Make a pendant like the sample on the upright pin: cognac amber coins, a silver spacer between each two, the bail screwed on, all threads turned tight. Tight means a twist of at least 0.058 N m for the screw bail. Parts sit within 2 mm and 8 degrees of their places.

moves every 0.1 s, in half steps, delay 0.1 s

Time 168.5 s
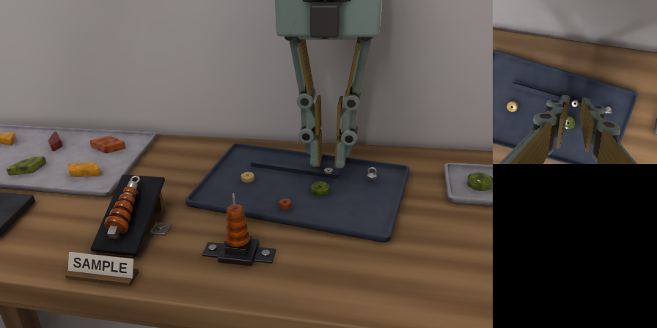C530 R522587412500600500597500476020e460423351

R502524501
R500526500
R498516499
hold
hold
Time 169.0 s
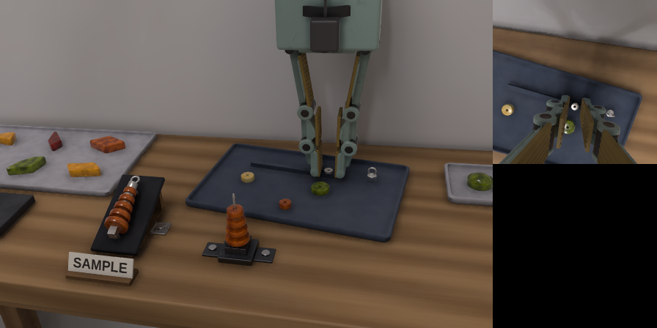C530 R522592412500600500597500476020e461425353

hold
R500502500500500500489
hold
hold
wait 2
R502500501
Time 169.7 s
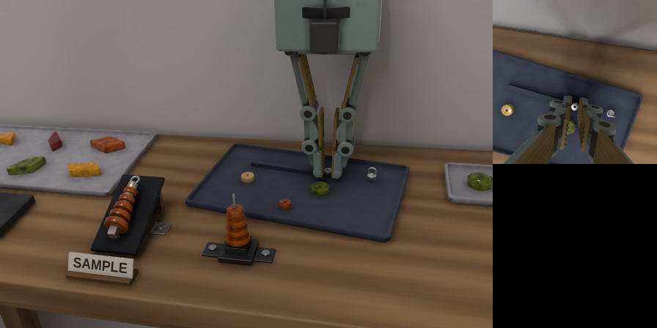C530 R522592412500600500597500476012e461425353

hold
R500500500
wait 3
R500486500
R497470498
R486448482
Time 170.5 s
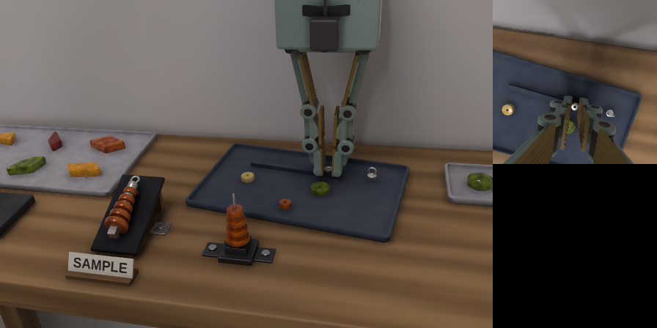C530 R522590412500600500597500476011e461425352

R470440463
R452442440
R438454425
R432464418
R430464416
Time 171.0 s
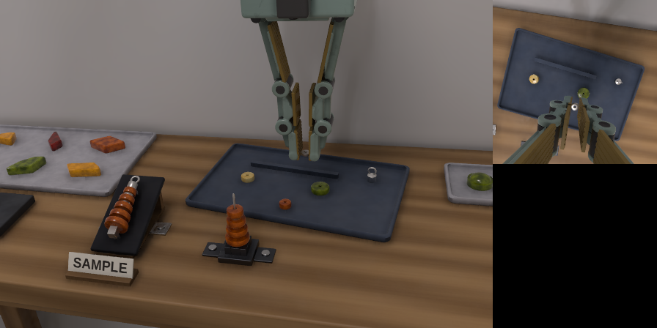C530 R511577399501600501597499476011e453409343

R430464416
R432470418
R438482425
R451498439
R468512459
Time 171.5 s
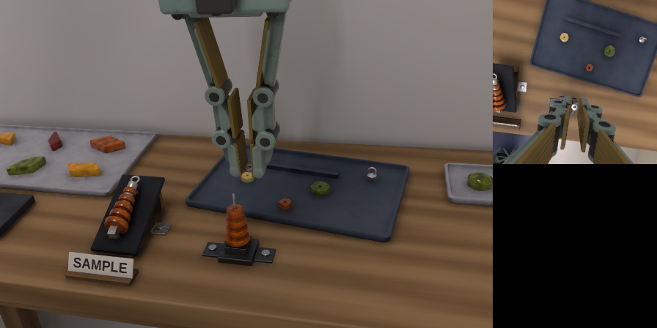C530 R495570378502600502597499476011e442392330

R482518477
R493514492
R497506498
hold
hold
